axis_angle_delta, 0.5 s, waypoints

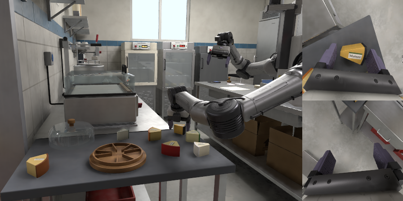R 375 -273 1206, 20 54 -82, 98 -17 12, 94. L 529 74 916, -3 -34 -94, -100 9 0, 72. Base. Camera 376 1124 1249, 27 -94 -20, -96 -27 1

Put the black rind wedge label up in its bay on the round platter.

left position: 0.0 0.0 0.0; rotation: -0.10 0.03 0.99 0.7; gripper: 5.2
base: 0.0 0.0 0.0
